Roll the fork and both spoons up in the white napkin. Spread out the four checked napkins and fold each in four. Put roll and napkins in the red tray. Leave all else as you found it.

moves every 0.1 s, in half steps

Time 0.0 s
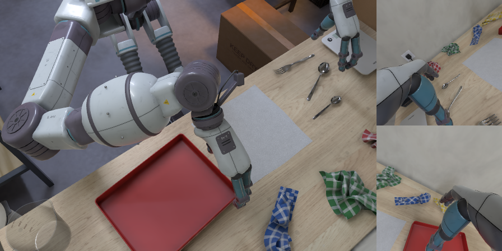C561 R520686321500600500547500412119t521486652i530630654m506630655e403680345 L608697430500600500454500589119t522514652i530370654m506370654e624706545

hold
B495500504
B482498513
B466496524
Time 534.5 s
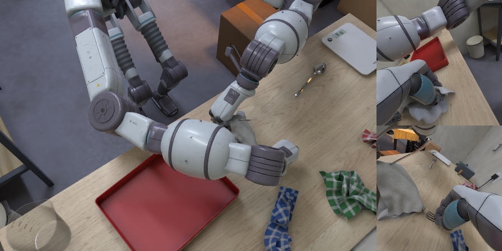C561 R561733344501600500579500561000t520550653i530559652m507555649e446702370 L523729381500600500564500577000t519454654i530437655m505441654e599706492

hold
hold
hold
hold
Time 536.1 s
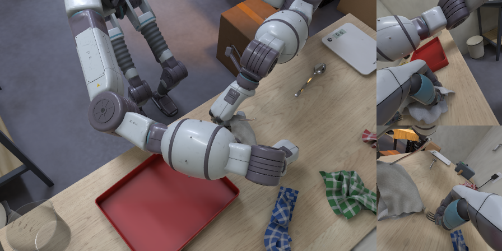C561 R561733344501600500579500561000t520550653i530559652m507556649e446702370 L523729381500600500564500577000t519454654i530437655m505441654e599706492

hold
hold
hold
L505506494
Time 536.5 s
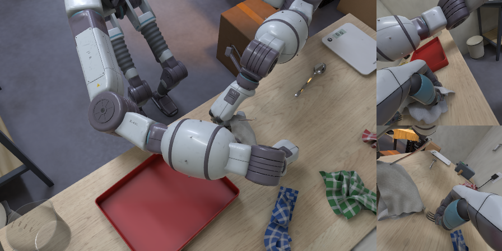C561 R561733344501600500579500561000t520550653i530559652m507556649e446702370 L523729381500600500564500577000t519454654i530437655m505441654e599706492

L503504494
L503502494
L505500494
L505498494
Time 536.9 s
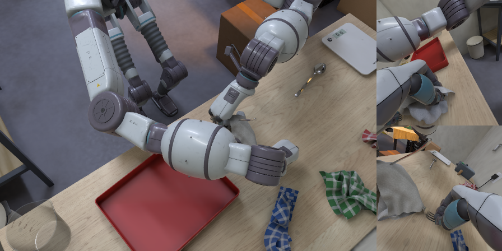C561 R561733344501600500579500561000t520550653i530559652m507556649e446702370 L523728381500600500564500577000t519454654i530437655m505441654e599705492

L505498494
L505498494
L505498494
L505496494
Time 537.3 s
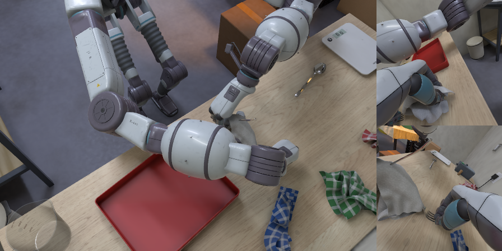C561 R561733344500600500579500561000t520550653i530559652m507556649e446702370 L523727382500600500564500577000t519454654i530437655m505441654e599704492

L503496494
L505496494
L505496494
L505494494
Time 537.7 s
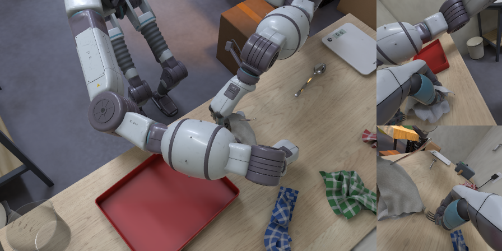C561 R561733344500600500579500561000t520550653i530559652m507556649e446702370 L523724382500600500564500577000t519454654i530437655m505441654e600703491

L505494494
L505496494
L505496494
L505494494
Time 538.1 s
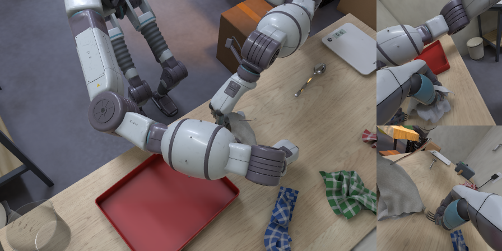C561 R561733344500600500579500561000t520550653i530559652m507556649e446702370 L523722382500600500564500577000t519454654i530437655m505441654e600702491

L505494494
L505496494
L505496494
L505494494
